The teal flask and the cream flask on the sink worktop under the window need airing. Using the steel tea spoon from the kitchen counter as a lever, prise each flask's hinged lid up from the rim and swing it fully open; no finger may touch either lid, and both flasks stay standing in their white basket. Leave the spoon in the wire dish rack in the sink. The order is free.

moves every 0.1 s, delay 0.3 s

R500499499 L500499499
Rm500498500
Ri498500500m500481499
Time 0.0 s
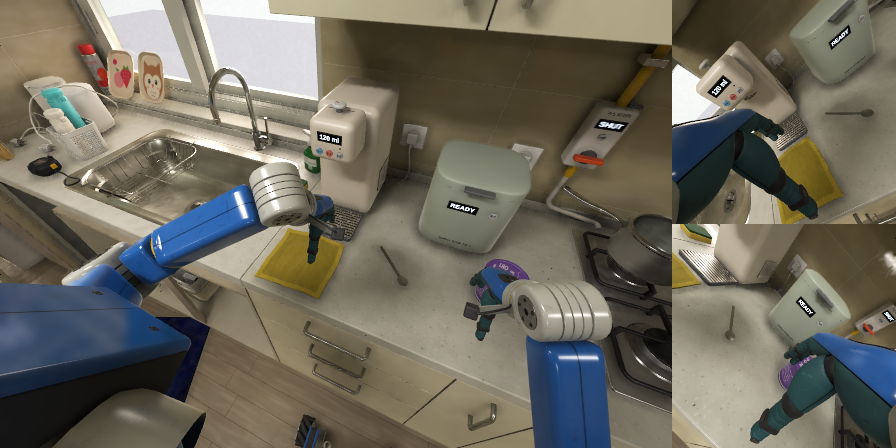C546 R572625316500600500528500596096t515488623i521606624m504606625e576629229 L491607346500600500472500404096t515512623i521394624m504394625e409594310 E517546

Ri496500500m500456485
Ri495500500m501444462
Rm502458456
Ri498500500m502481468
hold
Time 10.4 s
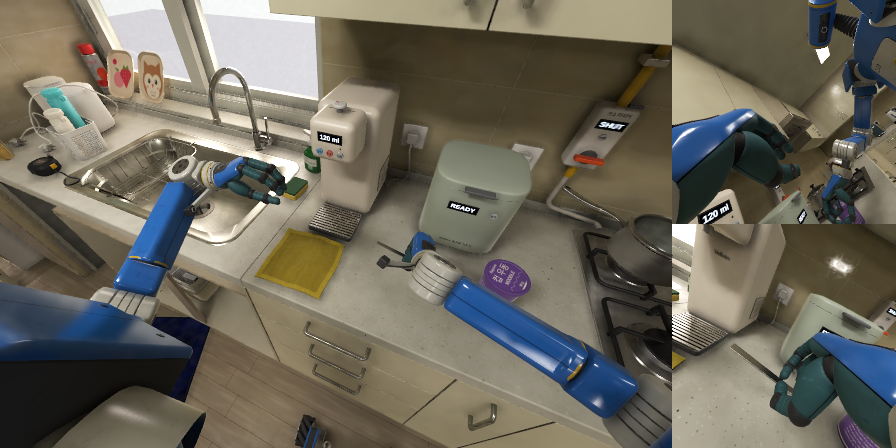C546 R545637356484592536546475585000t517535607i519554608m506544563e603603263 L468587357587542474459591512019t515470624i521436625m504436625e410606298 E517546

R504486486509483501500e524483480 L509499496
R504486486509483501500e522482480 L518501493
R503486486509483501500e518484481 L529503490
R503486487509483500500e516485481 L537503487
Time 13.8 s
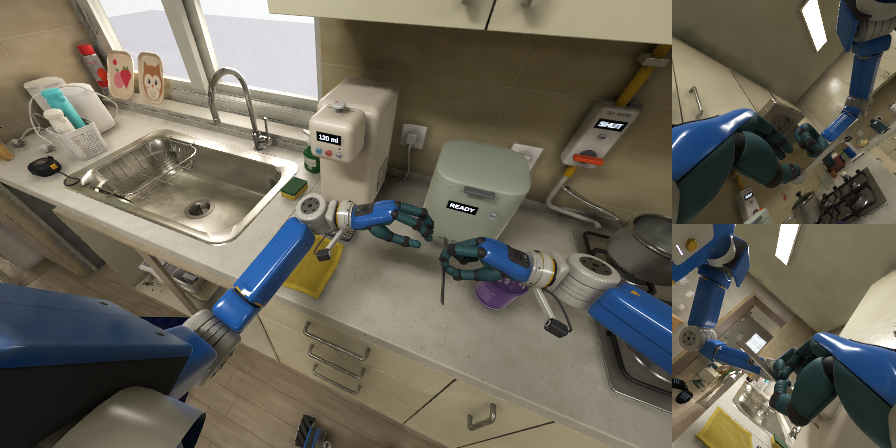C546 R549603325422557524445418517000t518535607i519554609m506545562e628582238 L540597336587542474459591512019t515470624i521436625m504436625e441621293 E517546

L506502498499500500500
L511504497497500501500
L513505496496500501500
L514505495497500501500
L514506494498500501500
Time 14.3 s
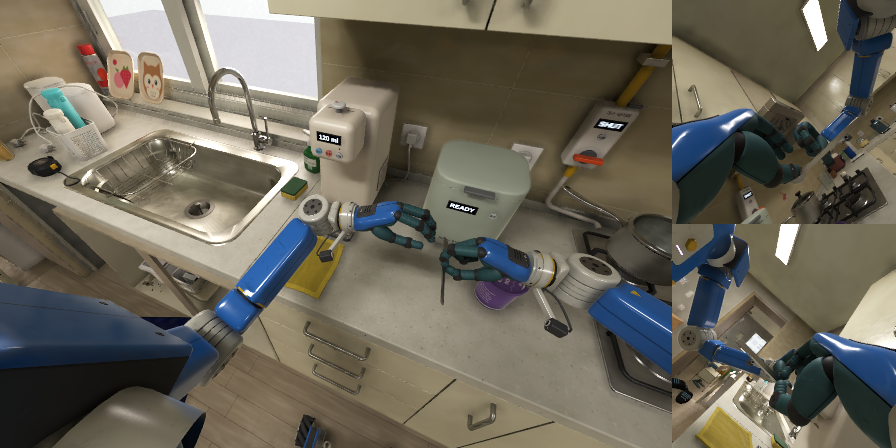C546 R549603325422558524445418517000t518535607i519554609m506545563e628582237 L542598336587542474459591511019t515470624i521436625m504436625e442621293 E517546

L513505495
Rt500510494i502491494 L511504495
L507502496
L503501498
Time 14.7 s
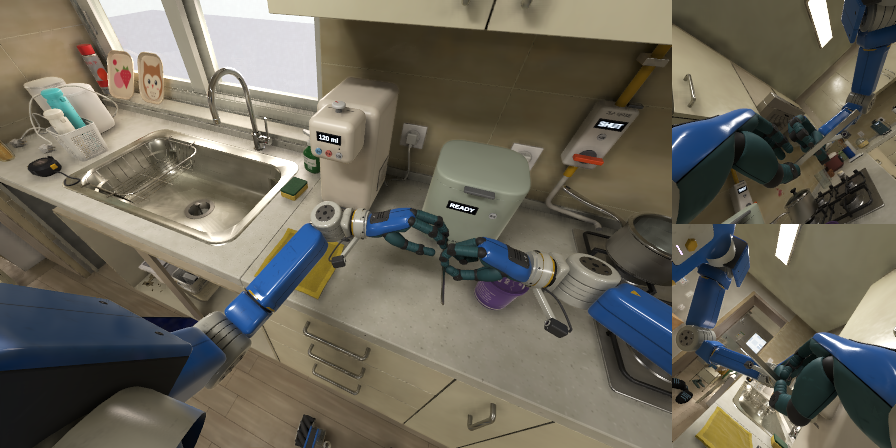C546 R549603325422557524445418517000t518535607i519554609m506545563e628582237 L547600334586543472458590507019t515470624i521436625m504436625e445622293 E517546

L500500499
hold
hold
Lt500495500i500505500m500505500
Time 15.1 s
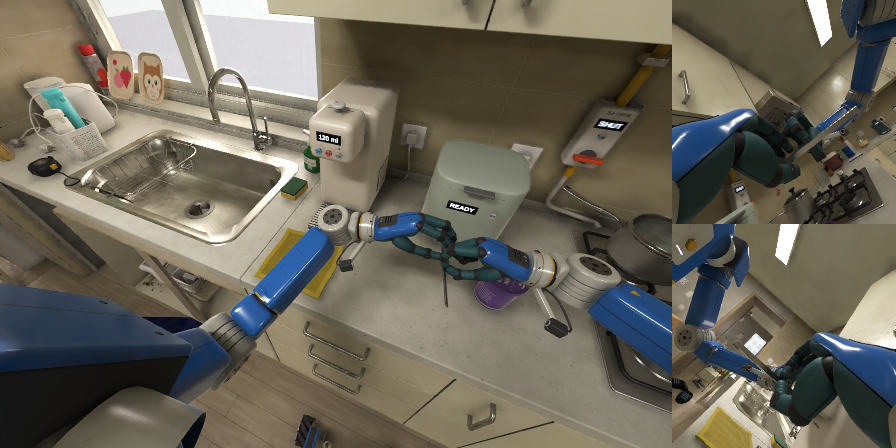C546 R549603325422557524445418517000t518535607i519554609m506545563e628582238 L551602333586543472457590507019t515470624i521436625m504436625e448622292 E517546

hold
Lt500495500i500505500m500505500
Lt500495500i500505500m500505500
Lt500495500i500505500m500505500
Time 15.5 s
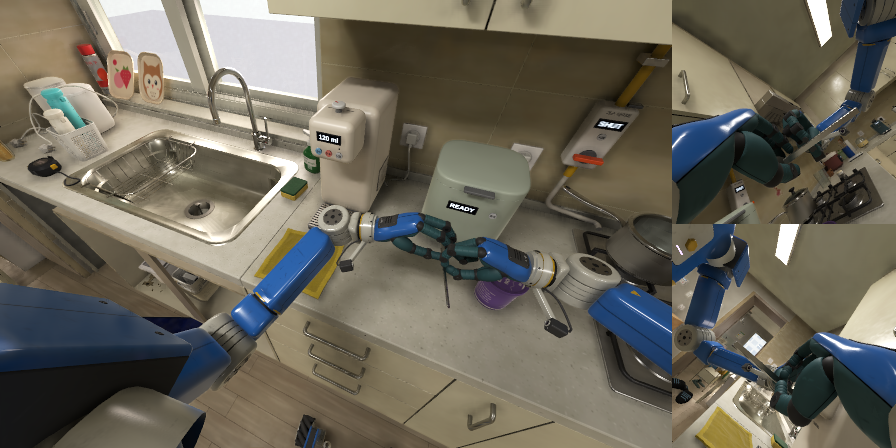C546 R549603325422557524445418517000t517535607i519554609m506545563e628582238 L551602333586543472458590507015t515468624i521439626m504438625e448622292 E517546

Lt500495500i500506500m500505500
Lt500499500i500506500m500505500
Lt500497499i500502499m500501499
L499498499t501492497i500503498m501502498
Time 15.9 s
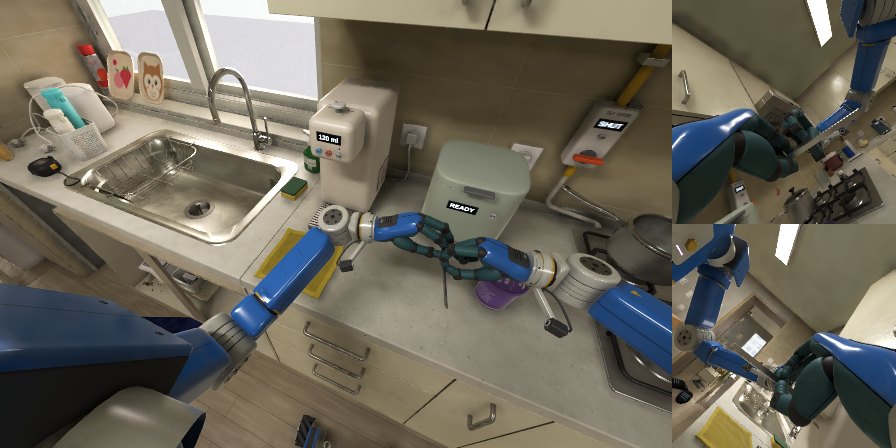C546 R549603325422557524445418517000t517535607i519554609m506545563e628582238 L551602333586543472457590507004t515463625i521445626m504444626e448622292 E517546

Lt501486495i499506496
Lm500502499
Lt501486496i499506497m500505499
L498498499i500505498
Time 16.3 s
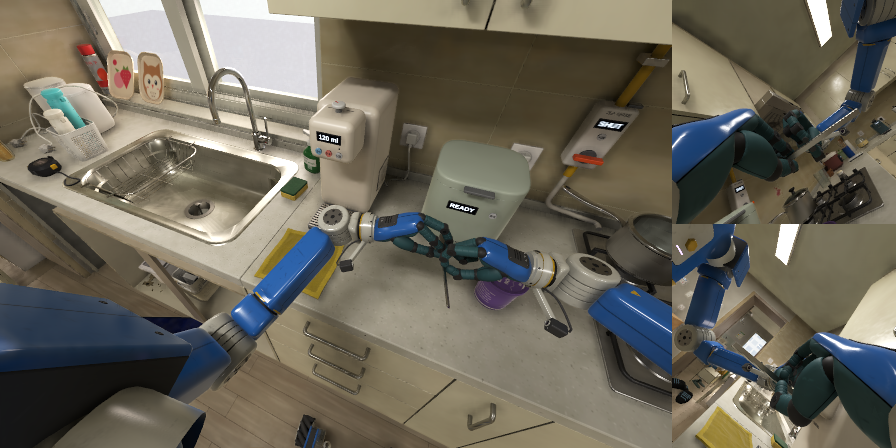C546 R549603325422558524445418517000t517535607i519555609m506545563e628582238 L551602333586543472457590507000t515463625i521448626m504447625e448622292 E517546

Li500506498
hold
hold
hold
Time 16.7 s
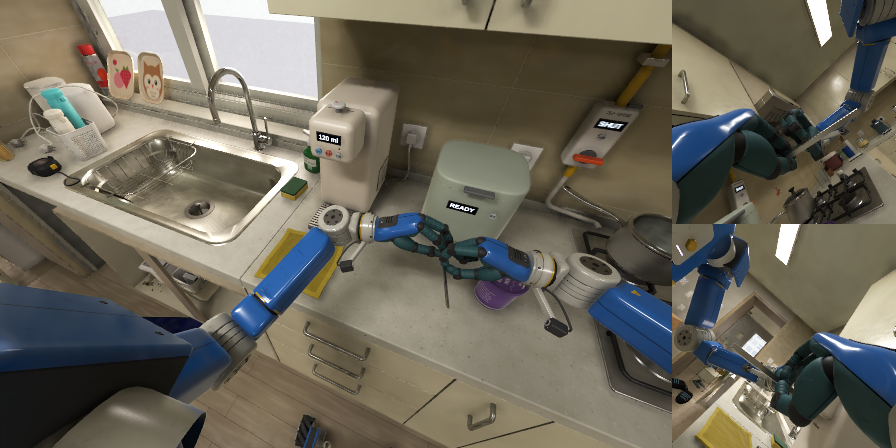C546 R549603325422557524445418517000t517535607i519555609m506545563e628582238 L551602333586543472457590507000t515460624i521449625m504447625e448622292 E517546

hold
L498497499
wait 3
Lt501494498i500503499m500503499
Lt500499500i500501500m500501500
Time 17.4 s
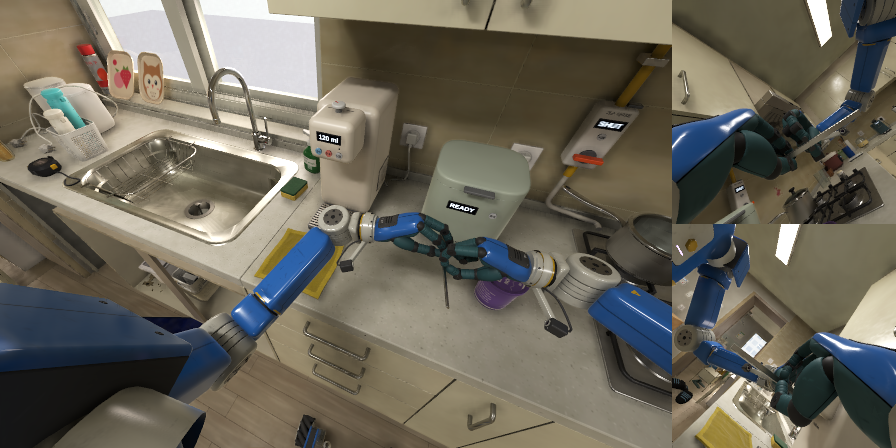C546 R549603325422557524445418517000t517535607i519555609m506545563e628582238 L551602333586543472458590507000t515460624i521449625m504447626e448622292 E517546

Lt500502500i500498500m500498500
Lt500504500i500496500m500496500
Lt500506500i500491500m500491500
Lt501506499m500494500
hold
Lt500500499
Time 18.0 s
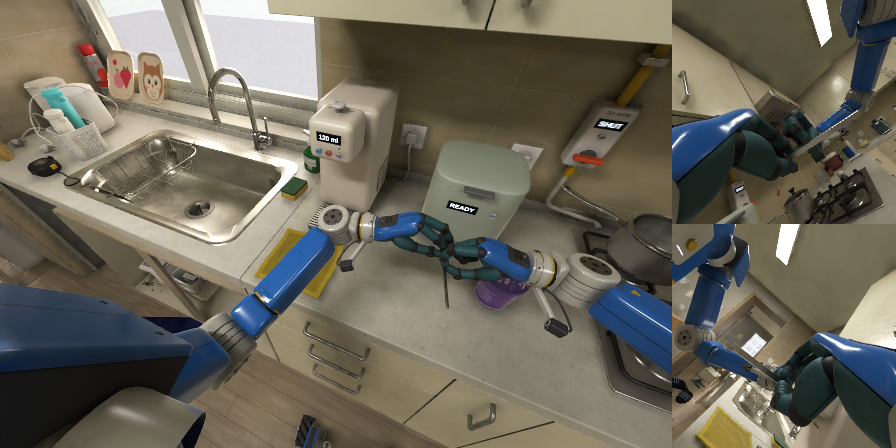C546 R549603325422558524445418517000t517535607i519555609m506545563e628582238 L551602333586543472458590507003t514464625i521447625m504445626e448622292 E517546

Lt500499500
hold
L498498499
L497498500
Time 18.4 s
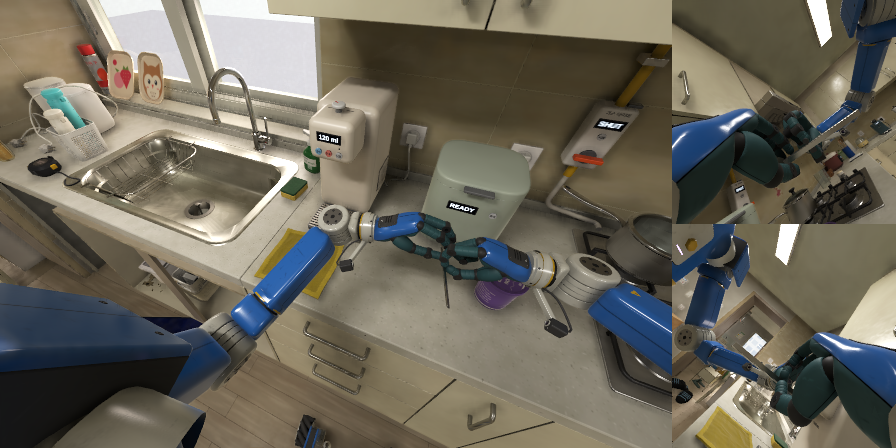C546 R549603325422557524445418517000t517535607i519555609m506545563e628582238 L551602333586543472458590507014t515468624i521439625m504439626e448622292 E517546

L496498500t500495500i500505500m500506499
hold
Li500505500m500506500
Lt500495500i500506500m500505500
Lt500501500i500505500m501500500
Lt500498499i500501499m500501499
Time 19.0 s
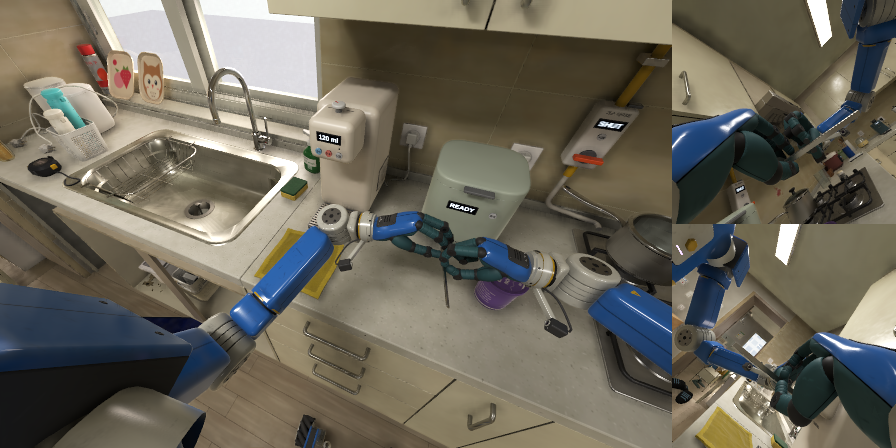C546 R549603325422557524445418517000t517535607i519555609m506545563e628582238 L551602333586543472457590507007t515465624i521442626m504443625e447622292 E517546

Rt502509495i502490493 Lt501493497i499502498m500502498
Lt501488496i499504497m500504498
Lt501488496i499506497m500504498
Li500506498m500505498
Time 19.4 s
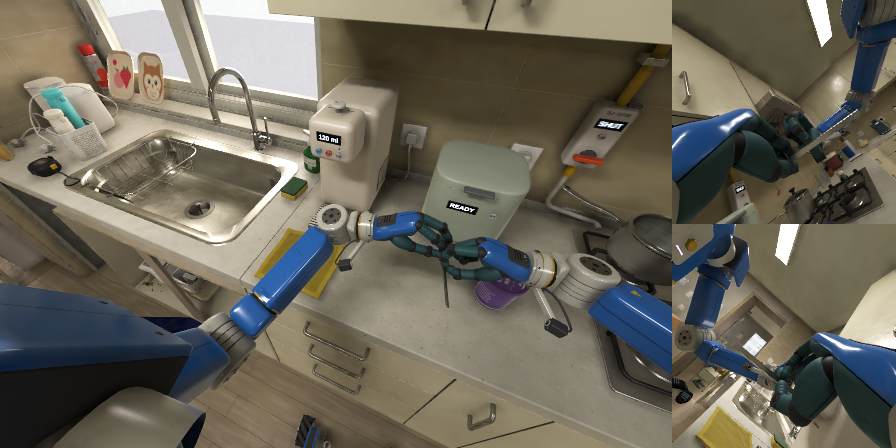C546 R549603325422557524445418517000t517535607i519555609m506545563e628582238 L551602333586543472457590507004t515465625i521447626m504445625e447622292 E517546

Lt501490497
Li500505498
hold
hold
